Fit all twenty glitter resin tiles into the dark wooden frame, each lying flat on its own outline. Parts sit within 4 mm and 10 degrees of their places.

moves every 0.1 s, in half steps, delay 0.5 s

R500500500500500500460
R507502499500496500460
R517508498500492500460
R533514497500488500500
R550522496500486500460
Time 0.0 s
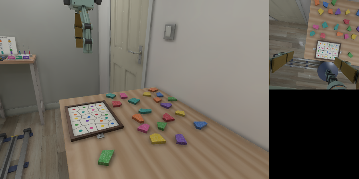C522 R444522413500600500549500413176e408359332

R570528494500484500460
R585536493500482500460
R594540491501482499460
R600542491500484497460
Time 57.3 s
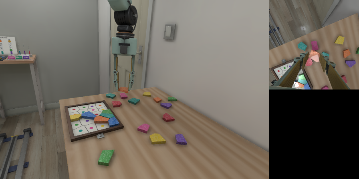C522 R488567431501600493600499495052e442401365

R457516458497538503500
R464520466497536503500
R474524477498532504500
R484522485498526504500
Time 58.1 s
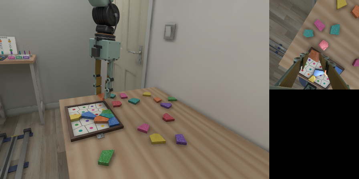C522 R465570411496600494581499441052e434389359

hold
R500506500
R500514500
R501520501
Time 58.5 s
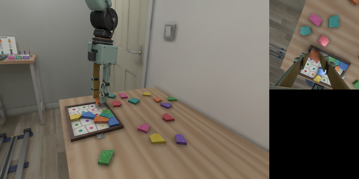C522 R463574408494600494573500431052e435390359

R501520501
R501516501
R501510501500500500505
hold
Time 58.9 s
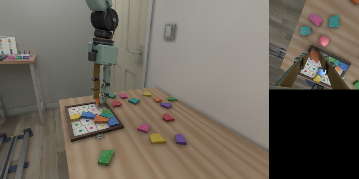C522 R463575408494600493573500431052e436391360

hold
hold
R500498500
R500490500
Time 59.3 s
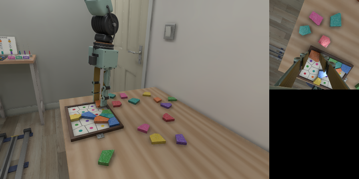C522 R463579409494600493573500431052e437393362

R501480501
R510470505501504499500
R522466507503510497492
R540466512503512497500
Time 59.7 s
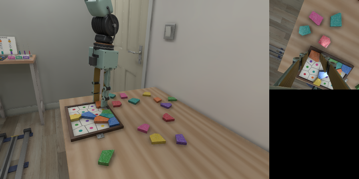C522 R463579409494600493573500431057e437394362

R558472520503514497500
R575482529503516497500
R588488532503516494500
R596494535505516493500
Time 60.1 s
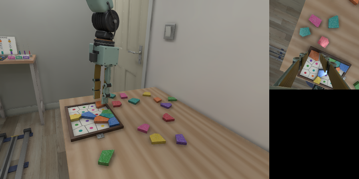C522 R465573410495600495570500429057e436390359

R600498536505516493500
R603502537505514493500
R603502537505514493500
R602502535505516490500
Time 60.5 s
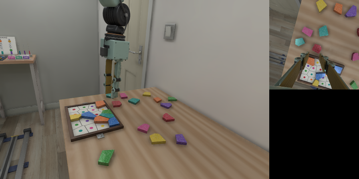C522 R478569414495600497563500422049e440391357

R601502538505516490500
R601502538505516490500
R603502537505516490500
R603502537505514490500
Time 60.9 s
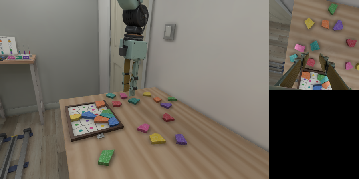C522 R503568423498600499552500415049e453400358

R601502538505514490500
R599506538505516490500
R594512536505516490500
R582520531505514490500
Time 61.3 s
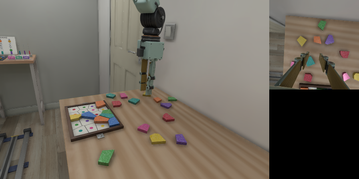C522 R522568430501600500543500410049e460408359

R565524525505514490500
R546524518503514489500
R530524513503510492500
R512518508503506494500
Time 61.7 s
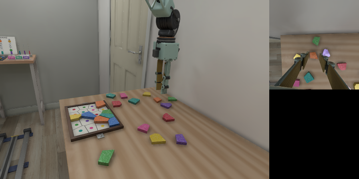C522 R546569438506600501530499405049e472426362

R504510502
R499502501502500496500
hold
R500500500
